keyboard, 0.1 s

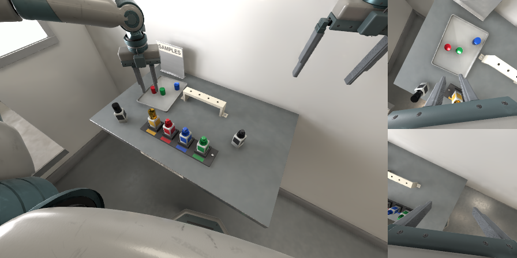R 364 269 380, 0 100 0, 97 0 -25, 128. L -181 425 509, 0 100 -1, 99 0 16, 41. Base. Camera 537, 0 81 58, 100 0 0

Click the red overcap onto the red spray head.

L> a4 f8 w20 q3
